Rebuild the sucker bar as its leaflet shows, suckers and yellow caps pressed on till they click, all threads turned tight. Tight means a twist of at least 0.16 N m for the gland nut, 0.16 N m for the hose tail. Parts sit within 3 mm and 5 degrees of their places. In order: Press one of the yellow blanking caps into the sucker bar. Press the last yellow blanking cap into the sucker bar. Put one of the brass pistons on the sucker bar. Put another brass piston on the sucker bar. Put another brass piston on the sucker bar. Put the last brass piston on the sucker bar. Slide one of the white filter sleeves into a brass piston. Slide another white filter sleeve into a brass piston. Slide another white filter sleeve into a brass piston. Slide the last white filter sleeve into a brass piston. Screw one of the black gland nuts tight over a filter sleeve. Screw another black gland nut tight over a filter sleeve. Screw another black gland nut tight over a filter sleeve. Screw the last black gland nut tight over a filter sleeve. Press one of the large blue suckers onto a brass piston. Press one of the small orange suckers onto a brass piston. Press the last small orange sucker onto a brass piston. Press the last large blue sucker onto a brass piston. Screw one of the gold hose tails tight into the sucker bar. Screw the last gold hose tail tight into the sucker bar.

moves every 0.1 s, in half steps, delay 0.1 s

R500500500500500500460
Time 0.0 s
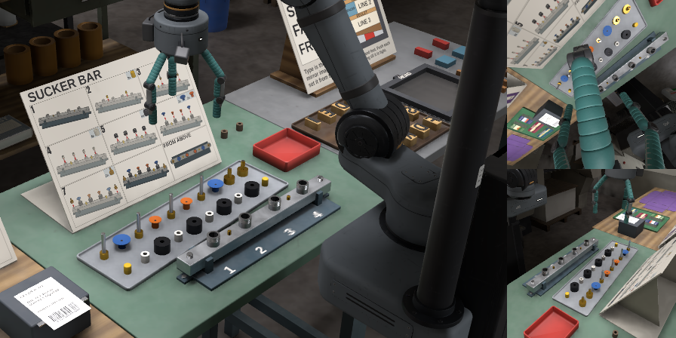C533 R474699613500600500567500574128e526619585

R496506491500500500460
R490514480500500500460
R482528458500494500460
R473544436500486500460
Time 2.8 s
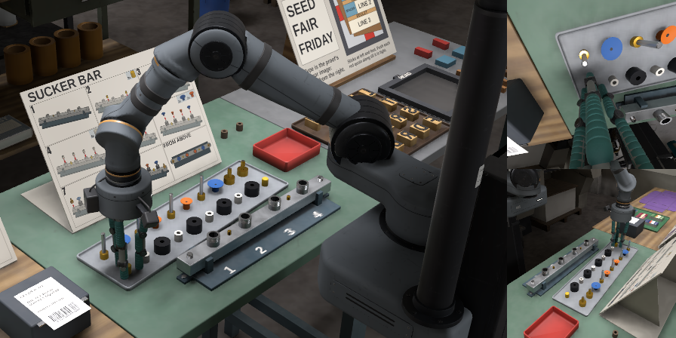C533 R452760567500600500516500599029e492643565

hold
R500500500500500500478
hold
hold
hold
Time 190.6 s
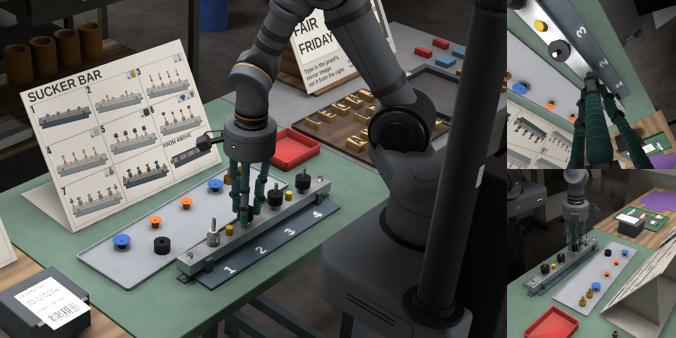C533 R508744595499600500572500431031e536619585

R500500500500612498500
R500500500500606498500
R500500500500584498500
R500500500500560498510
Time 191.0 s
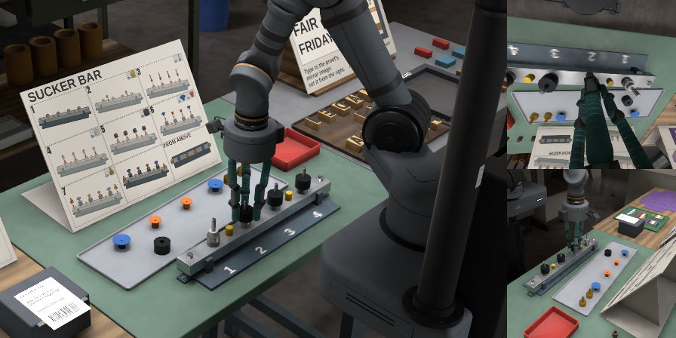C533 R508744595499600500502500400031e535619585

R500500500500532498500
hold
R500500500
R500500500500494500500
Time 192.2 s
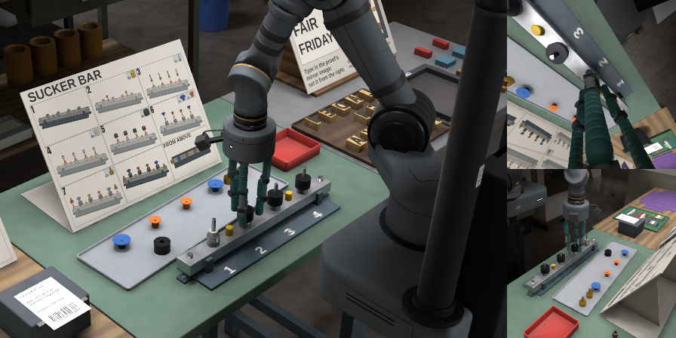C533 R507744595500600500581500442042e536619585

R500500500498390500500
R500500500498390500500
R500500500500390500500
R500500500500390500500
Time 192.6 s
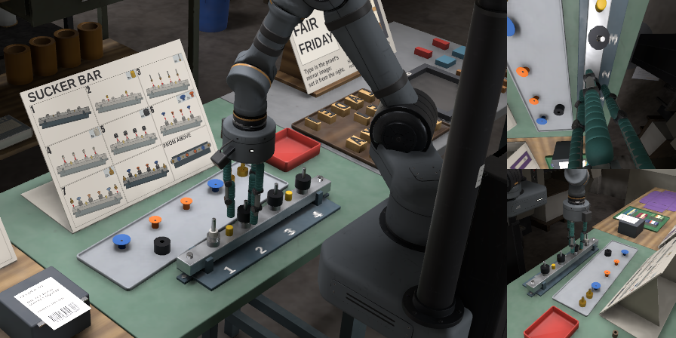C533 R507744595500600500598500521042e536620585

R500500500498390500500
R500500500498390500500
R500500500500390500500
R500500500500390500500
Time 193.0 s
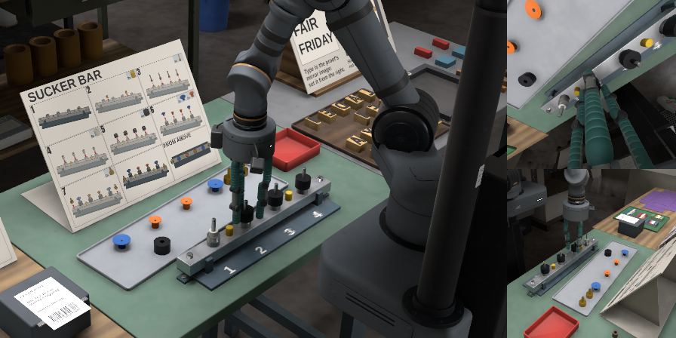C533 R507744595500600500560500580042e536620585

R500500500498390500500
R500500500498388500500
R500500500500390500500
R500500500500390500500
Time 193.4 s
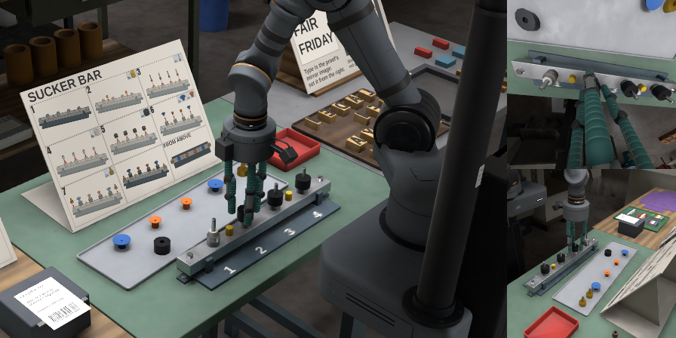C533 R507744595500600500482500598042e537620585

R500500500500390500500
R500500500500390500500e508504500
R500500502500388500500
R502500500500390500500
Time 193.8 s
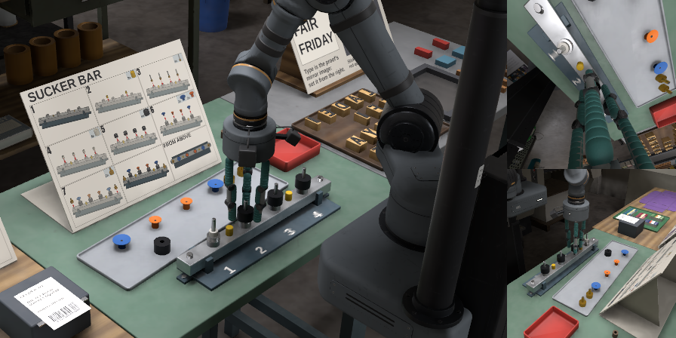C533 R507744595500600500410500544042e538620585

R500500500500390500500
R498500500500388500500
R500500500500390500500
R500500500500394500500
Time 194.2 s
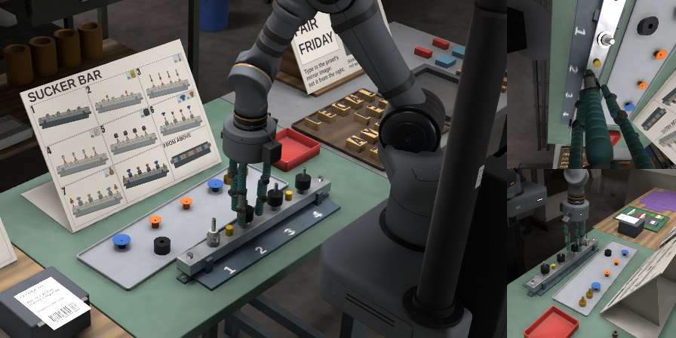C533 R507744595500600500404500474042e538621585

R500500500500416500500
R500500500500442500500
R500500500500470500500
R500500500500490500500
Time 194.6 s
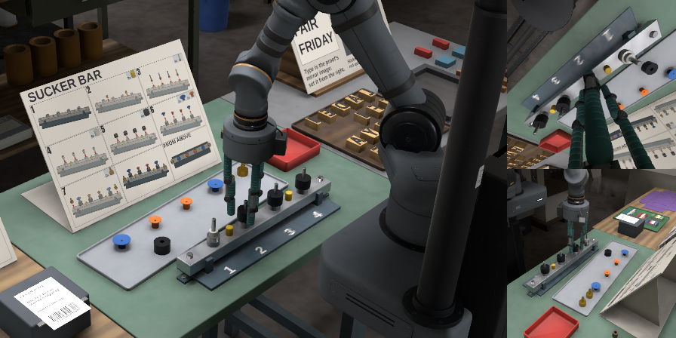C533 R507744595500600500438500422042e538621585

hold
R500500500500502500481
hold
hold
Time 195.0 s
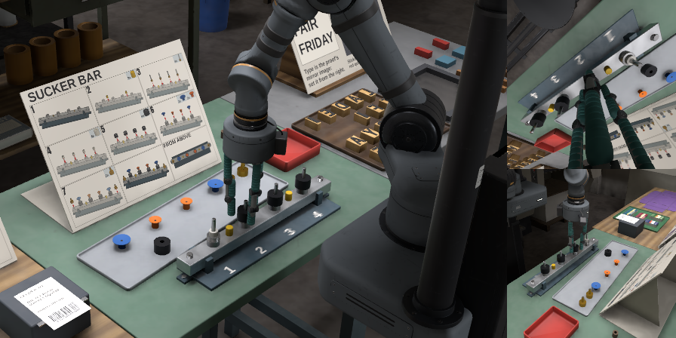C533 R507744595500600500441500419038e538621585

hold
hold
hold
hold
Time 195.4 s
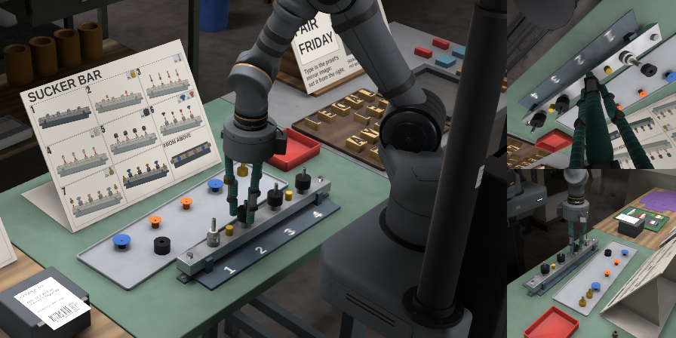C533 R508744595500600500441500419032e538621585

hold
hold
hold
R500500500500532498500
R500500500500566498500
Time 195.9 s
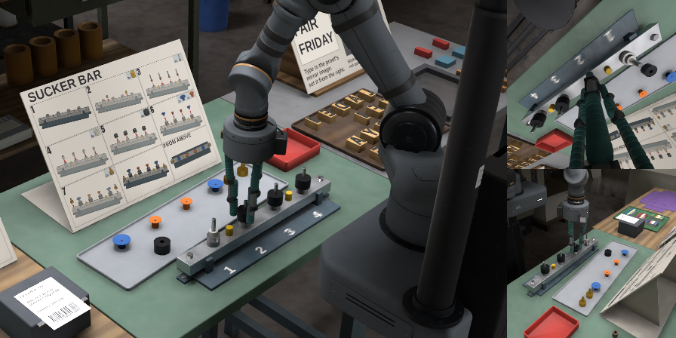C533 R508744595500600500441500419031e538621585

R500500500500590498500
R500500500500604498500
R500500500500608498500
R500500500500610498500e502502500
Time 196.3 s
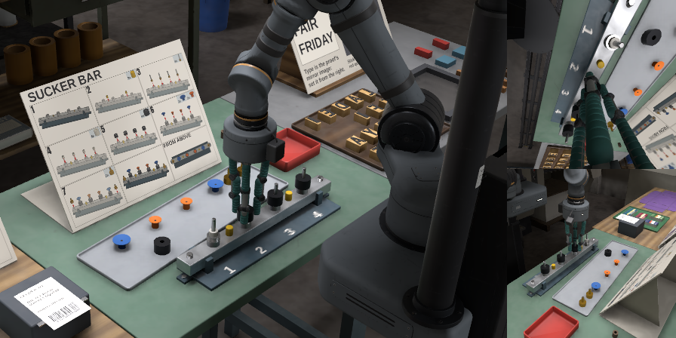C533 R508744595500600500405500468031e538621585

R500500500500610498500
R500500500500612498500
R500500500500612498500
R500500500500610498500
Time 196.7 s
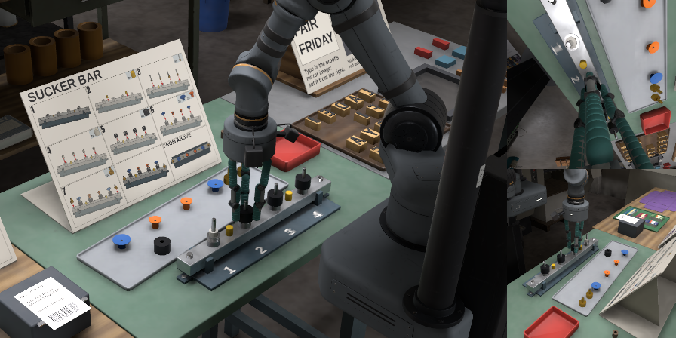C533 R508744595500600500408500539031e538621585

R500500500500610498500
R500500500500610498500
R500500502500612500500
R500500502500610500500
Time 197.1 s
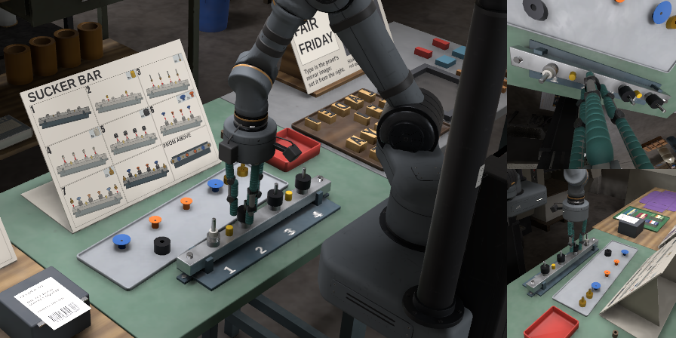C533 R508744595500600500476500597031e537620585

R500500502500610500500
R500500500500610500500
R500500500500610500500
R500500502500612500500
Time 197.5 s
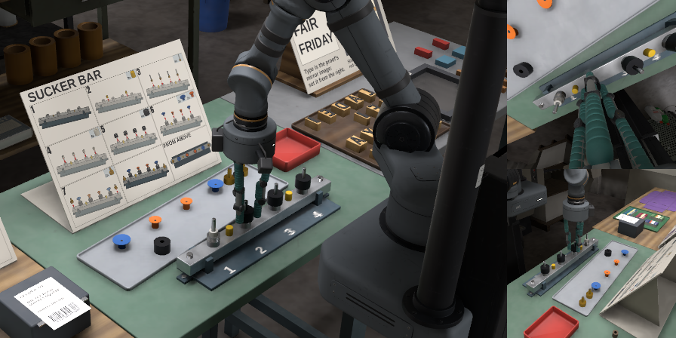C533 R507744595500600500555500584031e536620585

R500500500500612500500e502500500
R500500500500610500500
R500500500500610500500
R500500500500610500500
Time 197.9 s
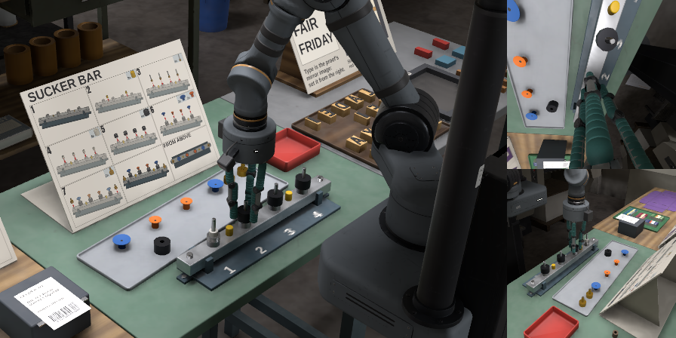C533 R507744595500600500599500516031e536620585

R500500500500610500500
R500500500500612500500
R500500500500610500500
R500500500500612500500
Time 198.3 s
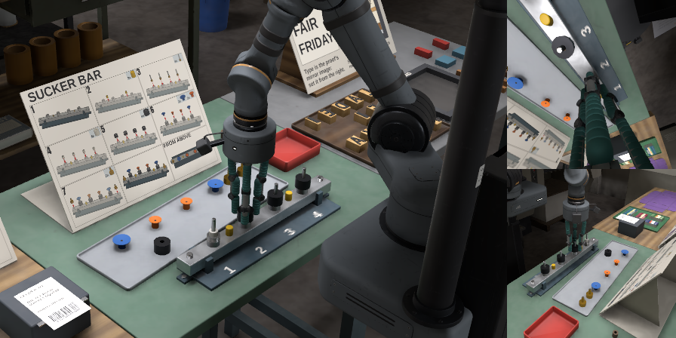C533 R507744595500600500579500438031e535619585

R500500500500612500500e500500500
R500500500500606498500
R500500500500584500500
R500500500502560500510
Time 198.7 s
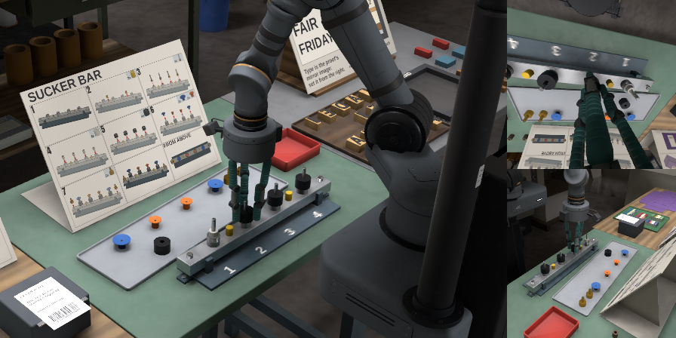C533 R507744595500600500508500400031e535619585

R500500500500532498500
hold
hold
R500500500502494500500
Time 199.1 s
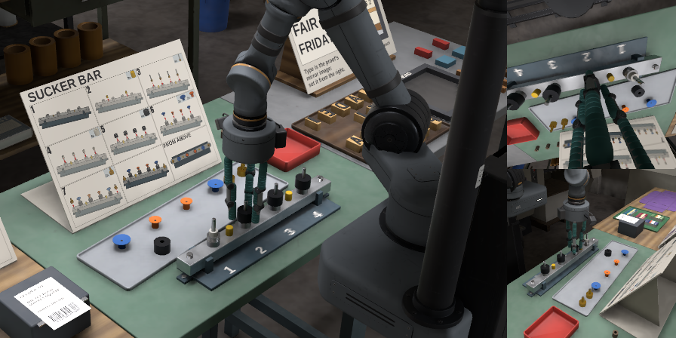C533 R507744595500600500480500402042e534619585

R500500500500468500500
R500500500500436500500
R500500500500412500500
R500500500500396500500
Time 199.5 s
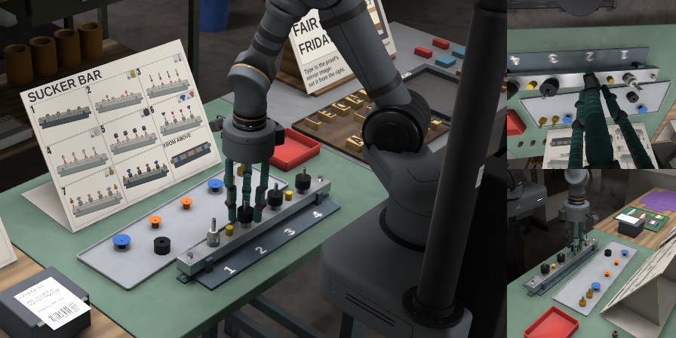C533 R507744595500600500504500400042e534619585

R500500500498390500500
R500500500498390500500
R500500500500390502500
R500500500500390502500
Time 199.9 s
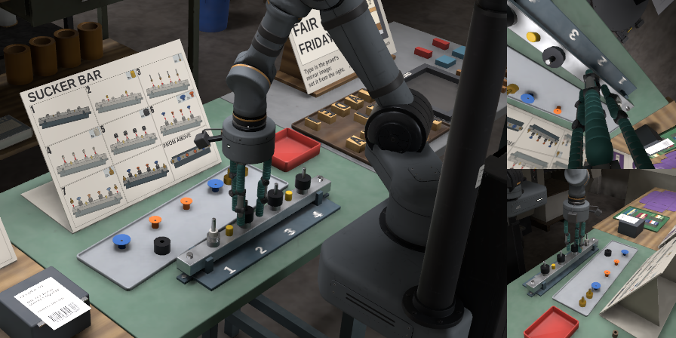C533 R507744595501600500575500433042e535619585

R500500500500390500500
R500500500500390500500e508506501
R500500500498390500500
R502500500498390500500
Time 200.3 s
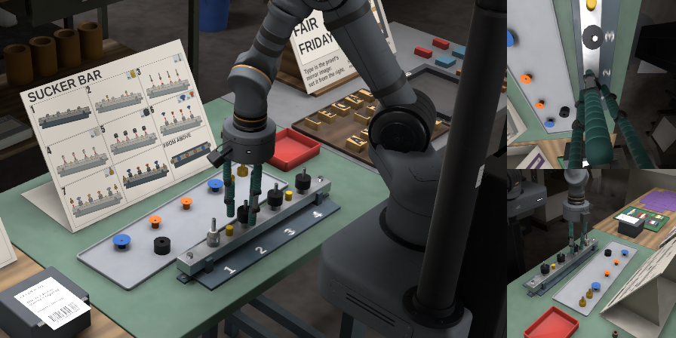C533 R507744595500600501600500509042e536620585

R500500500500390500500
R500500500500390500500
R500500500500390500500
R500500500498390500500
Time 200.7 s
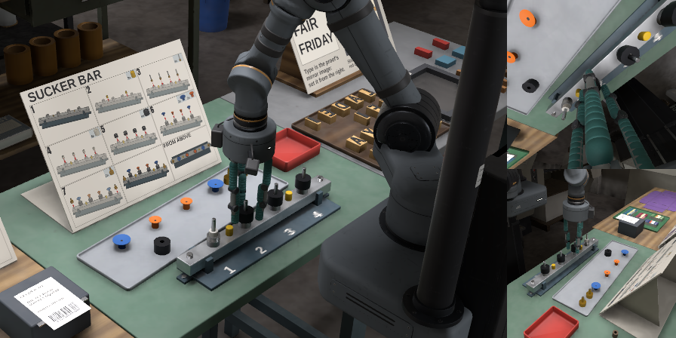C533 R507744595500600500561500579042e537620585

R500500500498390500500
R500500500500390500500
R500500500500390500500
R500500500500390500500
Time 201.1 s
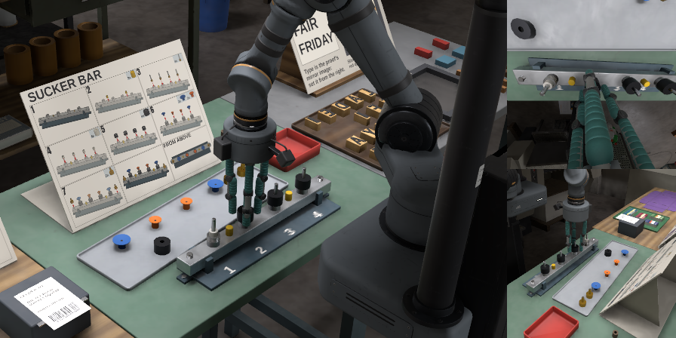C533 R507744595500600500483500598042e537620585

R500500500500388500500
R500500500500390500500
R500500500500390500500
R500500500500390500500
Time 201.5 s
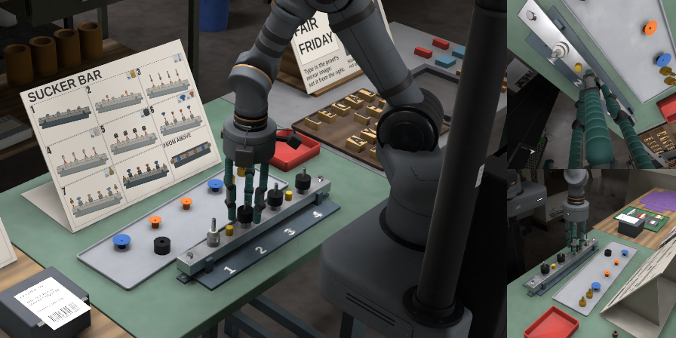C533 R508744595500600500416500554042e537620585

R500500500500392500500
R500500500500390500500
R500500500500388500500
R500500502500394500500
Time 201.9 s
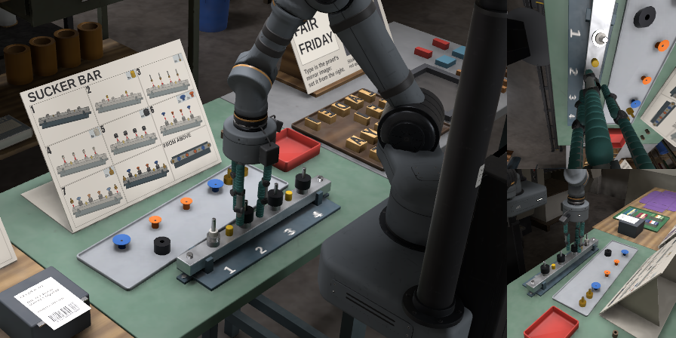C533 R508744595500600500403500475042e538621585

R500500502500416500500
R500500500500440500500
R500500500500468500500
hold
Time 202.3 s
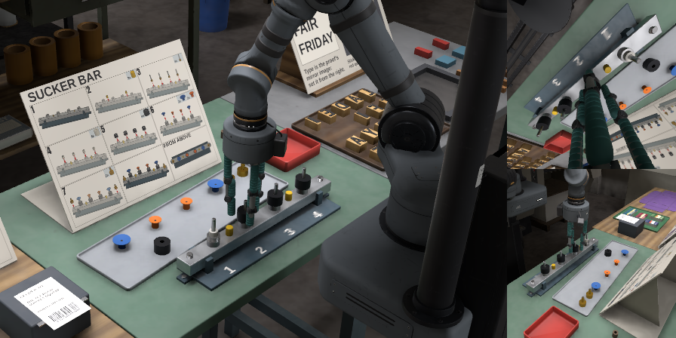C533 R507744595500600500437500422042e538621585

hold
R500500500500502500481
hold
hold
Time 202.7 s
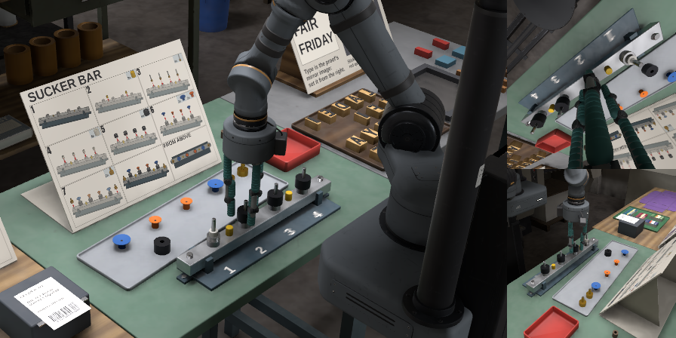C533 R508744595500600500441500419042e538621585

hold
hold
hold
hold
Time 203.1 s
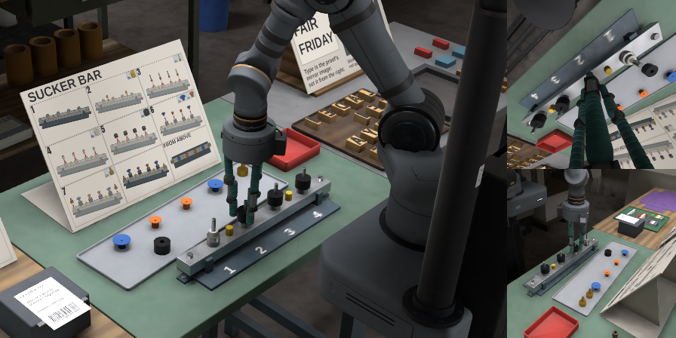C533 R507744595500600500440500420032e538621585

hold
hold
hold
R500500500500532500500e508502500
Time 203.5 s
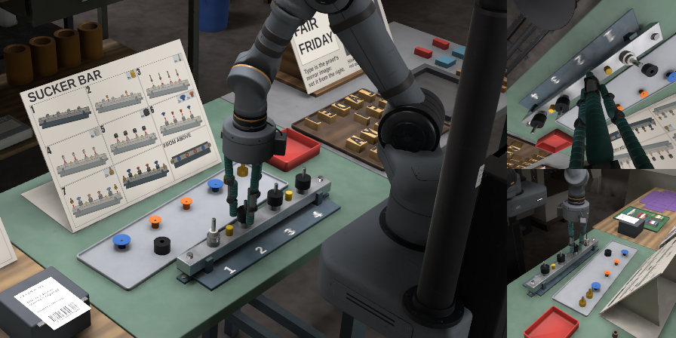C533 R507744595500600500440500420032e537621585

R500500500500566500500
R500500500502590500500
R500500500502602500500
R500500500502608500500
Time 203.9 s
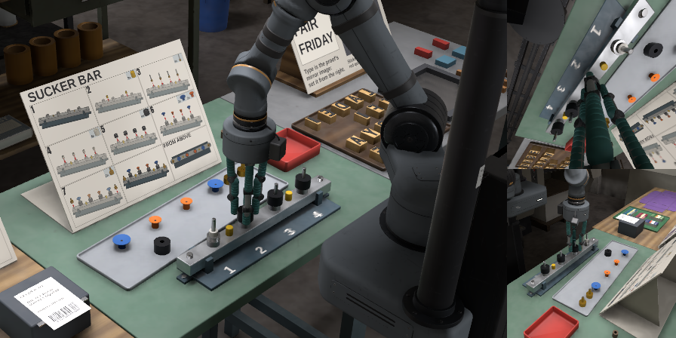C533 R507744595500600500413500451032e538621585

R500500500502610500500
R500500500502610500500
R500500500502610500500
R500500500502610500500
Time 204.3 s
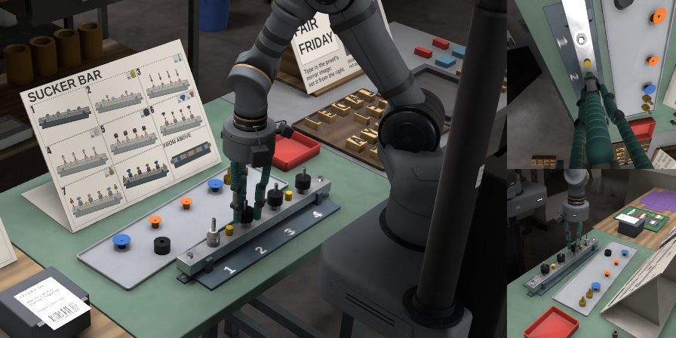C533 R508745595500600499405500530031e538621586

R500500500502610498500
R500500500502610498500
R500500500502610498500
R500500500500610498500
